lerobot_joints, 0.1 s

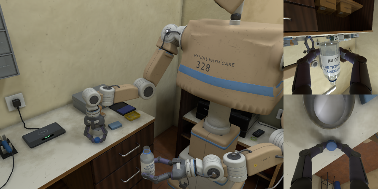R joints 29 7 13 73 -2 -101 -148, 446 -391 795, 0 0 -100, -70 71 0, 19, tips 0 -17 145, 0 19 146. L joints 17 7 -40 73 -21 0 -82, 450 -58 844, 53 -81 -24, 84 54 5, 38, tips 0 25 144, 0 -29 146. Torso joints 534. Camera 864 320 1431, -64 -63 -44, -70 72 0
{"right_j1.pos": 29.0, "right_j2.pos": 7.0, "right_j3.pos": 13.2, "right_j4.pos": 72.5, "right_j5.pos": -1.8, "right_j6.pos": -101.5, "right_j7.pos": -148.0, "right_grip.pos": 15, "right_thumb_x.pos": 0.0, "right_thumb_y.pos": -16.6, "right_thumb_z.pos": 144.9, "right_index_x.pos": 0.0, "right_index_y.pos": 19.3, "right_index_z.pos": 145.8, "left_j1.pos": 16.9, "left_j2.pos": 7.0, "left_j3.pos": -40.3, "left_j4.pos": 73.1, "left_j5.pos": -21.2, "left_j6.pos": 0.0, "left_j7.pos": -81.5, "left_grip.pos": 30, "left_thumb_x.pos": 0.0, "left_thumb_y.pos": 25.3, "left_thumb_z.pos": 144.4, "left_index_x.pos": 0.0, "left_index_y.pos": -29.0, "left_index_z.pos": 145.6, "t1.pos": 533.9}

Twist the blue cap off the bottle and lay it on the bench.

{"right_j1.pos": 29.0, "right_j2.pos": 7.0, "right_j3.pos": 13.2, "right_j4.pos": 72.5, "right_j5.pos": -1.8, "right_j6.pos": -101.4, "right_j7.pos": -147.9, "right_grip.pos": 4, "right_thumb_x.pos": 0.0, "right_thumb_y.pos": -6.1, "right_thumb_z.pos": 140.4, "right_index_x.pos": 0.0, "right_index_y.pos": 2.8, "right_index_z.pos": 137.7, "left_j1.pos": 16.9, "left_j2.pos": 7.0, "left_j3.pos": -40.3, "left_j4.pos": 73.2, "left_j5.pos": -21.2, "left_j6.pos": 0.0, "left_j7.pos": -81.5, "left_grip.pos": 18, "left_thumb_x.pos": 0.0, "left_thumb_y.pos": -11.3, "left_thumb_z.pos": 126.1, "left_index_x.pos": 0.0, "left_index_y.pos": 26.9, "left_index_z.pos": 108.6, "t1.pos": 533.9}
